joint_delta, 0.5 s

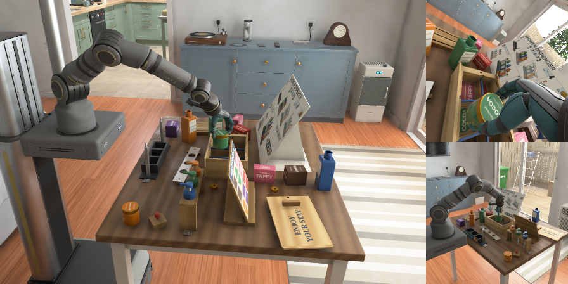R joints 30 48 40 88 -1 27 -52, 584 70 137, 0 -1 -100, 70 71 -1, 55, tips 13 4 105, 18 72 106, 3 71 106. Torso joints 577. Base. Camera 666 -1124 692, -8 89 -44, 100 10 1

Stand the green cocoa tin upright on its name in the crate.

R500526495511494470487485t500507500i500495500m500498500 B500500500
